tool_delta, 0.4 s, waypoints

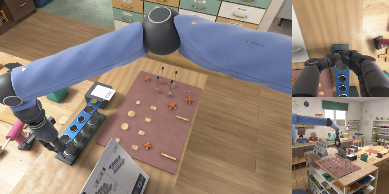R -354 763 361, -1 100 1, -85 -1 52, 2, tips 0 -10 173, 15 13 177, -15 16 178. Base. Camera 909, 2 77 63, 100 -2 0

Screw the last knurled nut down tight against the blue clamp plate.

R498499504500500502528t500482505i500514502m500510500 B500500499
